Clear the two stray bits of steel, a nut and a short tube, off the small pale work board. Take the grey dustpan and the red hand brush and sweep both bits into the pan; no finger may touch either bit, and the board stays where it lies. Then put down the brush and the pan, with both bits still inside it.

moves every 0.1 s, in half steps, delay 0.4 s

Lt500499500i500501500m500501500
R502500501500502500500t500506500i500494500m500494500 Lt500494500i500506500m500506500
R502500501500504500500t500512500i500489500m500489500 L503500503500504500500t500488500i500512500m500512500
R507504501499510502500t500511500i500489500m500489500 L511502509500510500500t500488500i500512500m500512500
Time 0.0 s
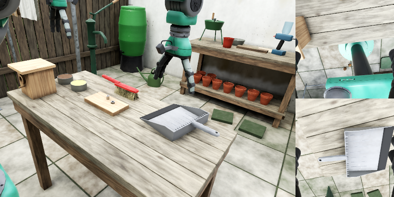C527 R527566404500600500434500575126t500425646i512574647m488574647e481478366 L415543466500600500566500425126t500575645i512426647m488426647e367457428

R514506502499522502500t500509499i500490499m500490499 L519508514500520500500t500490500i500511500m500511500
R524512506499532502500t500507500i500489500m500489500 L530520524500528500500t500493500i500511500m500511500
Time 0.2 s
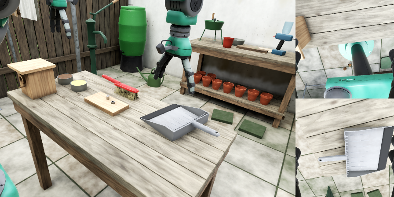C527 R528566404500600500434500576126t500425646i512573647m488573647e481478366 L415543466500600500566500425126t500574646i512427647m488427647e367457428

R533518508497538503500t500506500i500489500m500489500 L542532534500534500500t500495500i500511500m500511500
R543526509499542504500t500506500i500488500m500488500 L551544542500536500500t500495500i500511500m500511500
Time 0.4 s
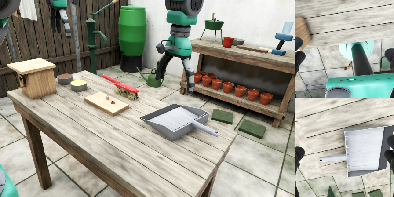C527 R528566404500600500436500577114t500434646i512565647m488565647e481478366 L415543466500600500564500423114t500566646i512435647m488435647e367457428

R549534508499542504500t500506500i500489500m500489500 L558554549500538500500t500494500i500511500m500511500
R550538510499542504500t500507500i500489500m500489500 L563562553501538498500t500493500i500504500m500504500
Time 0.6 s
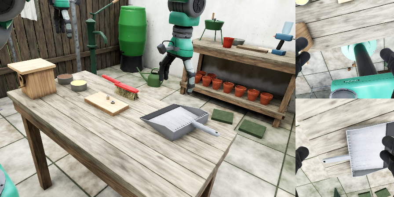C527 R530567405499600499444500583103t500439646i512559647m488559647e482479367 L418544468500600500557500418102t500560646i512441647m488441647e369458430

R550540510499544504500t500508500i500489500m500489500 L564566551501538498500t500492500i500505500m500505500
R550542510499544504500t500509500i500495500m500495500 L564568551501538498500t500491500i500504500m500504500
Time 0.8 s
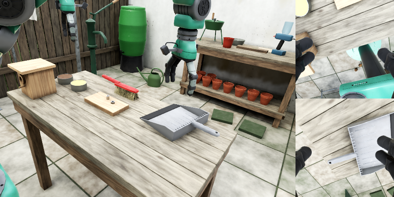C527 R534569406498600499457500590093t500443646i512552647m488552647e485482370 L423548472500600500546500411092t500557646i512448647m488448647e373461434

R550542507499544504500t500509500i500495500m500495500 L563566553501538498500t500502500i500501500m500501500
R552540508500542503500t500509500 L561568551501538498500t500493499i500508499m500508499
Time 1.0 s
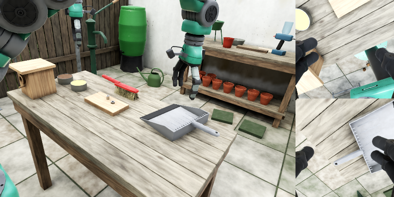C527 R539573407495600499472500596082t500446646i512545647m488545647e490487373 L429554478499600499533500405082t500554646i512455647m488455647e380466440

R552542508499542504500t500498500i500499500m500499500e544570526 L566566552503538497500t500500499i500501500m500501500
R550540510502542504500t500507499i500492499m500492499e548562515 L564564551503538497500t500496500
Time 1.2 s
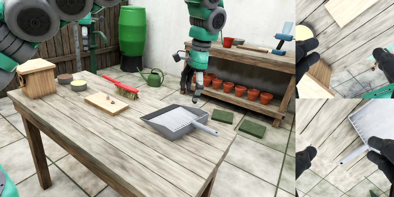C527 R545577408493600500488500599071t500451646i512539647m488539647e495493377 L436561483499600499519499402076t500549646i512456647m488456647e387472446

R550542510502544501500t500503500i500499500m500499500e548556503 L564568551501538498500t500496500i500502500m500502500
R549542508502544501500t500505500e547552498 L564566551501538498500t500497500i500499500m500499500
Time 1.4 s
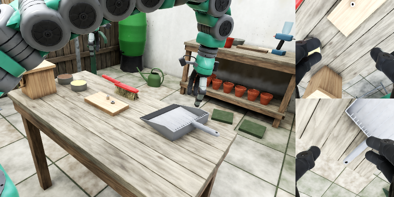C527 R552583409491600501509500600062t500458646i512537647m488537647e501504382 L444570490499600499501499400072t500548646i512458647m488458647e397482454

R547540507502542501500e546550493 L563566550501538498500
R544540507500542500500e542544489 L555566546501538498500
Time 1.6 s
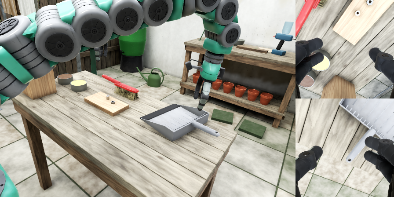C527 R556586410490599502521500598062t500457646i512537647m488537647e504508384 L450575495499600499490499400067t500545645i512460647m488460647e401486456

R539534507501542498500e533532487 L548560539501538498500
R529532504501540498500e525522484 L537548530500534497500
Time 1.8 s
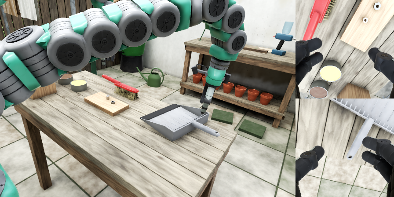C527 R561591411489599504537500593055t500462646i512534647m488534647e509515385 L456583500499600499476499403065t500543646i512461647m488461647e408495461

R519524503500534500500e513512488 L525536520500528497500
R510512501503524500500e505504494 L514522512501520498500
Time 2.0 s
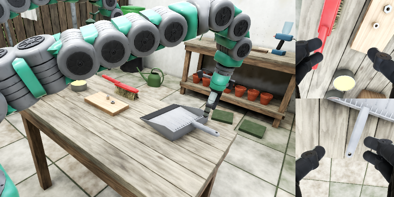C527 R566595412489599505551501586055t500463646i512535647m488535647e514521384 L463590506499600499463499407065t500542645i512460647m488460647e415505465

R504506501503514500500e500500497 L508510507501512498500
L503502503501506498500
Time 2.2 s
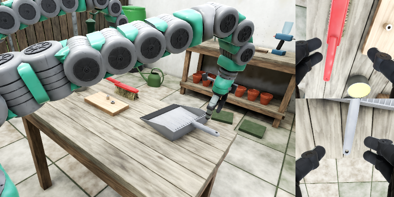C527 R570599413491599507564500577055t500463646i512535647m488535647e518525383 L468596510499600499450499413066t500542645i512459647m488459647e420514469

L500500500
R500500500
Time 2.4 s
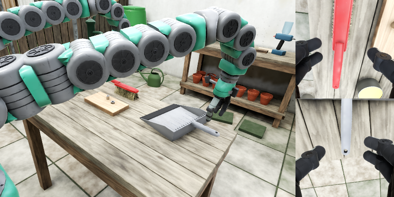C527 R572601413492599508572501569055t500463646i512535647m488535647e520527382 L470599511499600499442499419066t500542645i512459647m488459647e423520471

hold
Rt500501500i500499500m500499500
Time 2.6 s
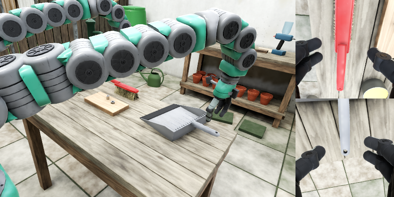C527 R572602413492599509575500566055t500463646i512535647m488535647e520527382 L471600512500600500439500421066t500542645i512459647m488459647e423522471

R500506503t500505500i500495500m500495500 L502506501
R499516504 L500516503i500501500m500501500
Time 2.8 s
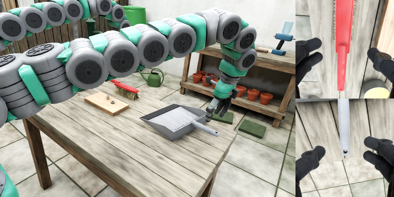C527 R572602413492599509575500566055t500463646i512535647m488535647e520527382 L470600512500600500439500421066t500542645i512459647m488459647e423522471

R499534507t500505500i500495500m500495500 L500534506t500495500i500505500m500505500
R496552510498502499500t500506500i500494500m500494500 L502554507
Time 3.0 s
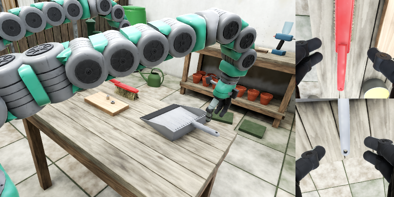C527 R572602413492599509575500566055t500463646i512535647m488535647e520527382 L470600512500600500439500421066t500542645i512459647m488459647e423521471

R494562510t500506500i500494500m500494500 L502564507t500495500i500505500m500505500
R495562509500500500500t500506500i500494500m500494500 L502564504t500495500i500505500m500505500
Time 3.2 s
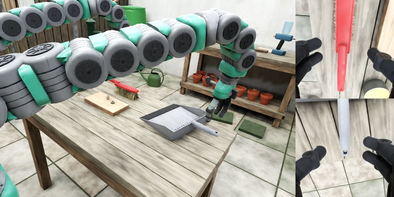C527 R572603414492599509575500566051t500465646i512533647m488533647e520527382 L471601512500600500439500421066t500542645i512459647m488459647e423522471

R496552505t500506500i500494500m500494500 L500552500t500495500i500505500m500505500
R497532503t500506500i500494500m500494500 L498536499t500495500i500505500m500505500
